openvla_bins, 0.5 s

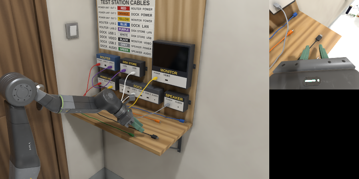R 29 181 1101, 70 62 35, 12 38 -92, 34. Base. Camera 1426, 0 -93 -37

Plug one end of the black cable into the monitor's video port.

156 135 123 127 192 154 78 128 128 128
